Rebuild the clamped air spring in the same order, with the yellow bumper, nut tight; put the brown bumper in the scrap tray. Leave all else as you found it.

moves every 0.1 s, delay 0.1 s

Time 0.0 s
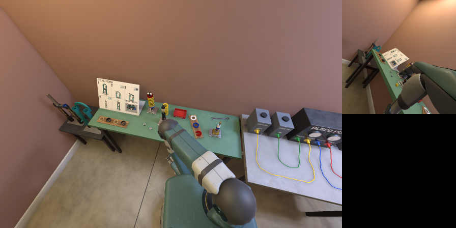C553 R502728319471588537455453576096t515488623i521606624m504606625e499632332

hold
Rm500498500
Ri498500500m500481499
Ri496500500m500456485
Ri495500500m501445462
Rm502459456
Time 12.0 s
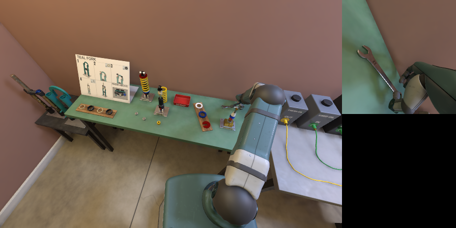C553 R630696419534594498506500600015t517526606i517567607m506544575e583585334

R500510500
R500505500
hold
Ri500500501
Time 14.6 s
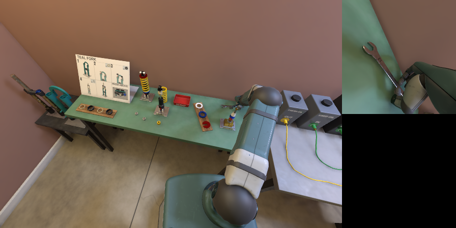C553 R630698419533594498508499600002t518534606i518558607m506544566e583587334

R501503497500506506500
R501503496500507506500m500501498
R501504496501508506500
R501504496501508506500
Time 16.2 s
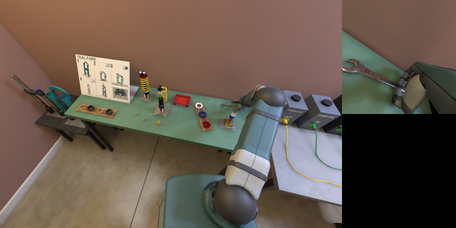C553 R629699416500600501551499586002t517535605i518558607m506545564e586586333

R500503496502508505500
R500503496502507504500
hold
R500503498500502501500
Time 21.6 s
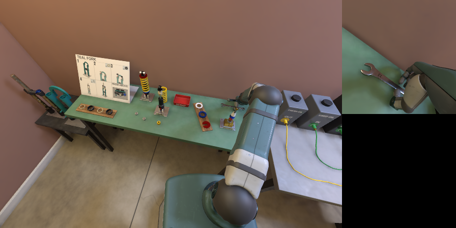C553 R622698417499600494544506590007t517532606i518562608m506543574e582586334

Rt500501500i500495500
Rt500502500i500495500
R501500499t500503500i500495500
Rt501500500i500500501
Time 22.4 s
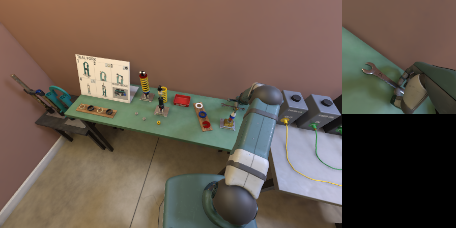C553 R622698417499600494544506590002t518534606i519557608m507544572e583586334

Ri501495497m500500497
Rt500504498i501494497m500500497
Rt500505498m500500497
hold
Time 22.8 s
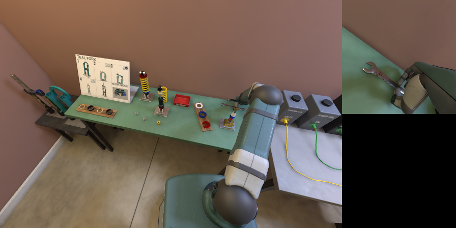C553 R622698417499600494544506590002t518534606i519557608m507544568e582586334

Rm500500497
R500501500
Rm500500497
hold
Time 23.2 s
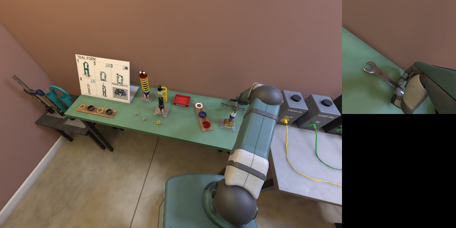C553 R622698417499600494544506590002t518534606i519557608m507544565e582586334

hold
R500496500m500501499
R500492500
R501488500
R500486500
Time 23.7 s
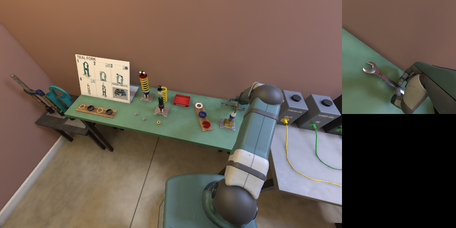C553 R622696417499600494544506590002t518534607i519556607m507545563e582584333

R500485500t501506497i501495498
R500485500
R500486500
R500487500
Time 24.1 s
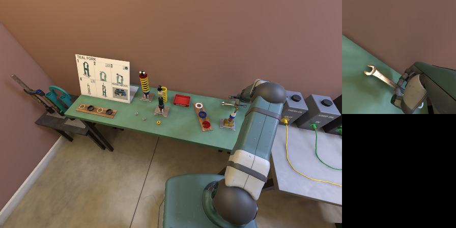C553 R622690417499600494544506590002t518533607i519555607m507545563e581579332

R500492500
hold
hold
hold
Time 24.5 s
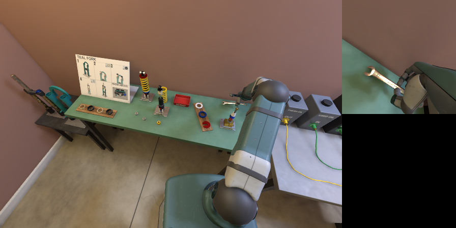C553 R622687417499600494544506590002t518533607i519555607m507545563e581578331

R500495500t500508496
R500490500
R500487500
R499487500
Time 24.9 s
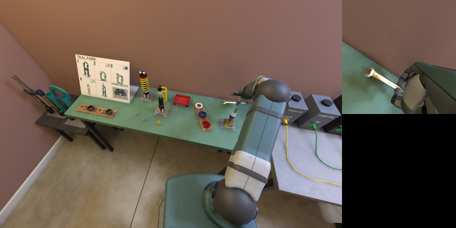C553 R622684417499600494544506590001t517534607i519555607m507545563e581576331

R499488500
R500490500
R500494500
hold
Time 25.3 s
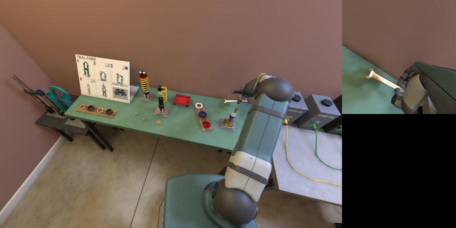C553 R622680417499600494544506590001t517534607i519555607m507545563e580574330

hold
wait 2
R495500501496492497500
R490500502491482493500
R485500503487472490500
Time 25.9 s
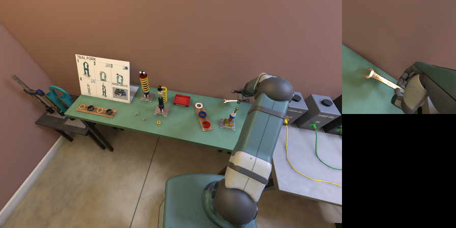C553 R621680417503599490536509593001t517534607i519555607m507545563e579574330

R481501504484464489500t502508495
R479502503482460488500
R478501503483458489500
R479501502484457490500
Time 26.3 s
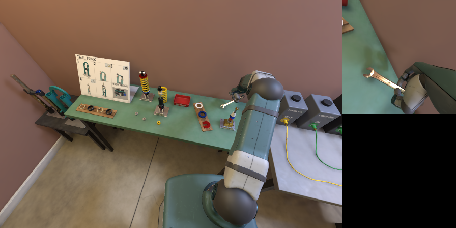C553 R614680418529592475488530595001t517534607i519555607m507545563e575578334

R479501501484456491500
R479502500485456493500
R479501500486456494500
R480501499486455495500
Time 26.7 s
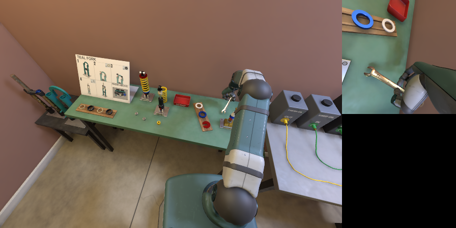C553 R606680418555582483440553560001t518534607i519555607m507545563e570582338

R481501499486454497500
R482500499487455498500
R482500499488455500500
R483500499488455502500
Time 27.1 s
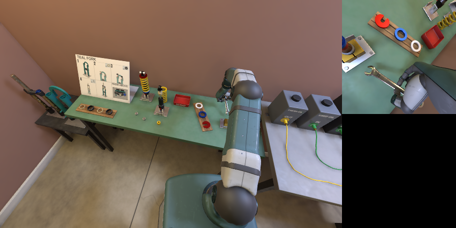C553 R598680419562578509421562499001t518534607i519555607m507545563e566586340

R484500499488454503500
R485500499489454505500
R485501500490457507500
R488508501492465506500
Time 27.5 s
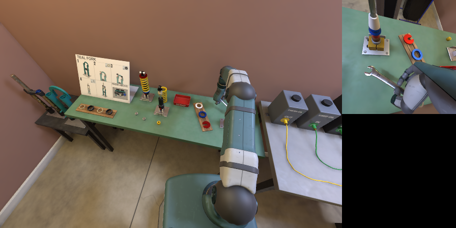C553 R590681420542585532440552440001t518534607i519555607m507545563e564591343

R491516501494475505500
R496520500497487503500
R499520500
R500518500
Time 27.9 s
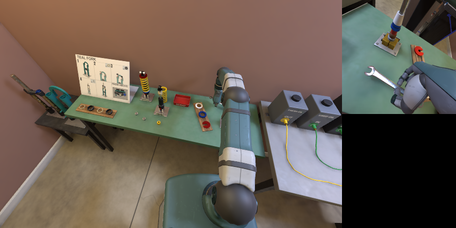C553 R587688420526590536459544420001t518534607i519555607m507545563e564599345

R500516500
R500515500i500496499
R500514500
R500508500
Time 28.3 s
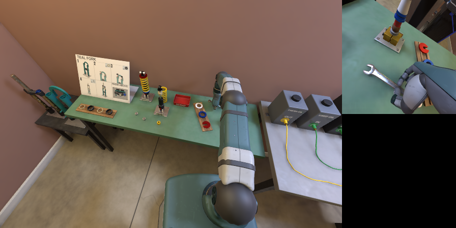C553 R587695420526590536459544420001t518534607i519555608m507545563e564603345

hold
R500500500
hold
Rt501507496i501497499
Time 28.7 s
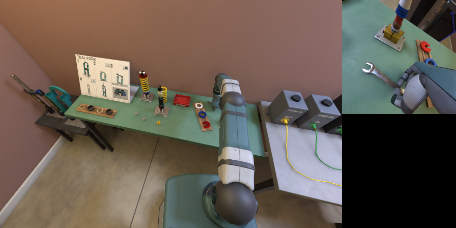C553 R587696420526590536459544420001t518534607i519555608m507545563e564604345

Rt500502499i500499500
Rt500499500i500501500
Rt500497500i499503500
Rt500495500i499506500
Rt499492501i498513500m500499505
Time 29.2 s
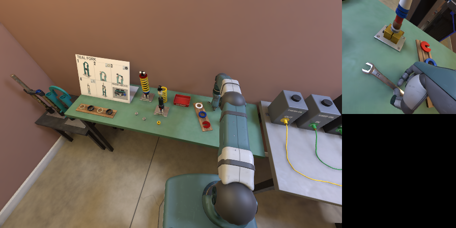C553 R587696420526590536459544420006t518531607i518558607m507545563e564604345

Rt499495500i498514500m500500506
Rt499498499i498513500m500500506
Rt500500499i499510501m500500506
hold
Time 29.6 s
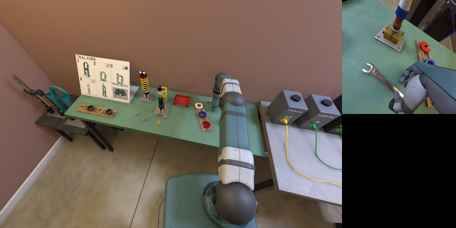C553 R587695420526590536459544420016t517526607i517569606m507544571e564604346

Rm500500503
Ri499504502
R499502500m500500501
R499493500i499503502
R499483500501502499500i499502502
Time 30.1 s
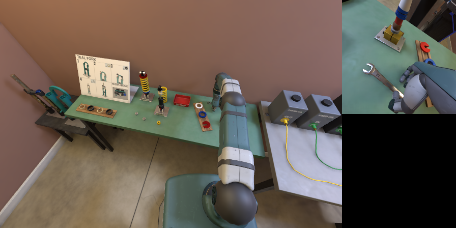C553 R587695420526590536458544420017t517526607i517571607m507544574e564603345

R498479501504513497500i500497500
R497484500506527494500i501495499
R496492501508537493500
R496498502510543494500
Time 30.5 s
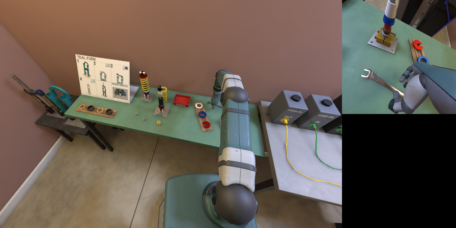C553 R586688420541585532442552437016t517526607i517569608m507544574e562593344

R496501503511545495500i500499500
R497501503512546498500
R498500503512546500500
R498500502512546502500
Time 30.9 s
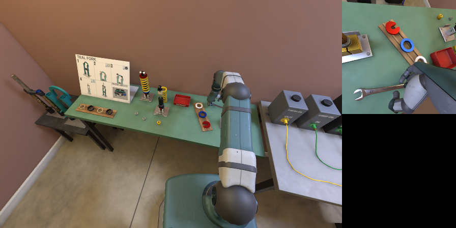C553 R586688421561579510421561495015t517526607i517568608m507544574e561588342

R499499503513546503500
R500499503513545505500
R500500503513545507500
R500501502514545509500
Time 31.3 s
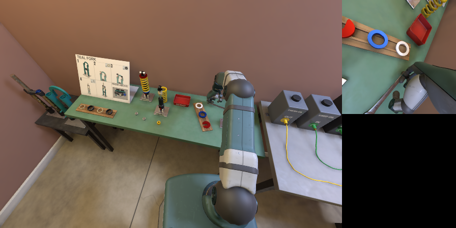C553 R585688421554583485436552557015t517526607i517568608m507544574e562583341

R500500502514544510500
R501500500514543512500
R502501500515543514500
R502501499516542515500
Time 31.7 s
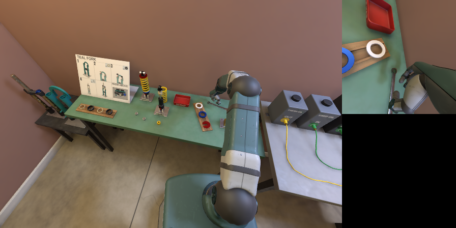C553 R585688421526594477481529594015t517526607i517568608m507544574e564577338

R502501499515540516500
R502501498515537517500
R501501498512529514500
R501501498508519510500
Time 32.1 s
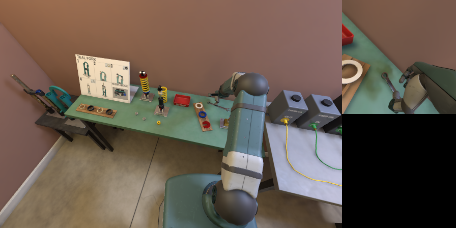C553 R584689421493600493533509594015t517526607i517568608m507544574e565573335

R501501499504510505500
hold
hold
hold
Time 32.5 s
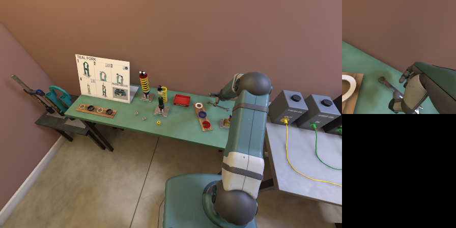C553 R584689421486599500544506589015t517526607i517568608m507544574e566572335

hold
R501507502501502501500
R503513503502505503500
R505517504502507504500
R504517504502506503500
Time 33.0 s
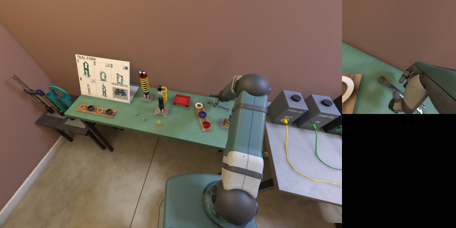C553 R585694422483598503550506587015t517526607i517568608m507544574e567576336

R502514502
R501510500
R501505500
hold
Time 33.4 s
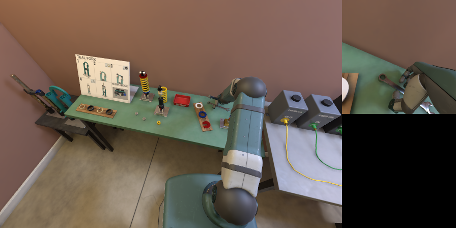C553 R586699423481598505552506585015t517526607i517568608m507544574e567580338

hold
Rt501505499i501495500
hold
Rt500504500i500495500
Rt500502500i500495500
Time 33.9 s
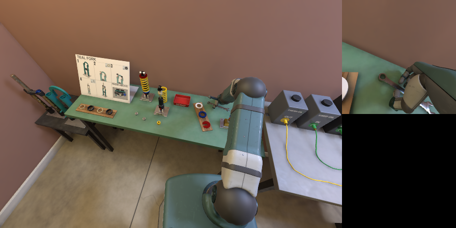C553 R586699423482598505552506585008t518530606i518563608m507544574e567580338

Ri500495500
Rt500502500i501495500
Rt500503500i501495500
Rt500504500i501495500
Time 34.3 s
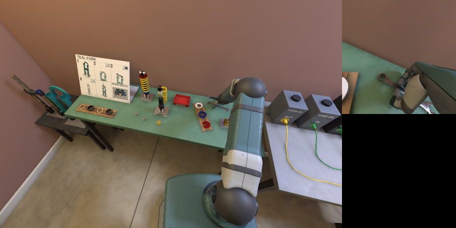C553 R586699423482598505552506585003t518533606i519557608m507544574e567580338

Rt500500499i500499500
R500501500t500502498i500498498m500500499
Ri500497497m500500497
Rt501504499i501496498
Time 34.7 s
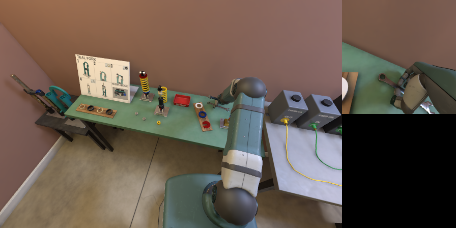C553 R586699423482598505552506585002t518533606i519557608m507544573e567580338

Rm500500497
Rm500500497
Rm500500497
hold
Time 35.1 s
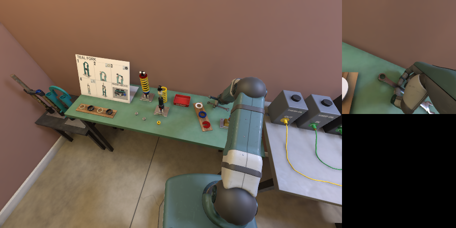C553 R586698423482598505552506585002t518534606i519557608m507544568e567580338

Rm500500497
hold
hold
hold
R500496500500501500500
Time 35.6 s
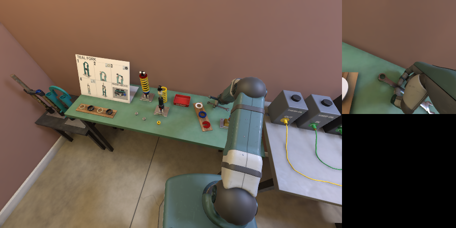C553 R586698423482598505552506585002t518534606i519557608m507544566e567580338

R500492500
R500488500
R500486500500500500500t500506497i500494497m500501498
R500485500
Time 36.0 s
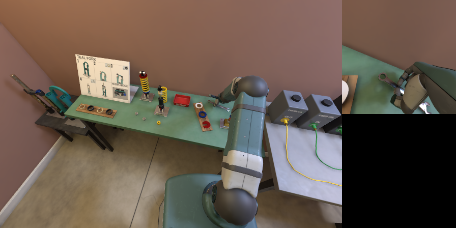C553 R586694423481598505552506585002t518534607i519556608m507544565e567576336

R500485500
R500485500
R500487500
R500492500
